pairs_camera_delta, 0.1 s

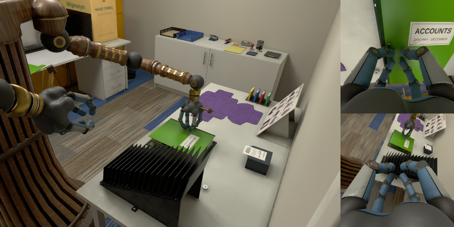R -270 13 759, 37 18 91, 65 65 -39, 28, tips 0 -23 178, 24 1 179, 0 24 179, -23 0 179. L 113 79 1433, -11 89 45, 23 46 -86, 28, tips 0 24 179, 23 0 179, 0 -23 179, -24 0 178. Base. Camera 896, 6 -85 -53

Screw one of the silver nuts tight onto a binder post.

R: position x=+0 y=+0 z=+0 grip=-1 thumb thumb_x=+0 thumb_y=+0 thumb_z=+0 index index_x=+0 index_y=+0 index_z=+0 middle middle_x=+0 middle_y=+0 middle_z=+1 ring ring_x=+0 ring_y=+0 ring_z=+0 | L: position x=+0 y=-3 z=-2 rotation rx=-0.1 ry=+0.0 rz=+0.0 grip=+2 thumb thumb_x=+0 thumb_y=+0 thumb_z=-1 index index_x=+2 index_y=+0 index_z=+1 middle middle_x=+0 middle_y=-2 middle_z=+1 ring ring_x=+0 ring_y=+0 ring_z=+0 | base forward=+0 left=+0 turn_left=+0.0
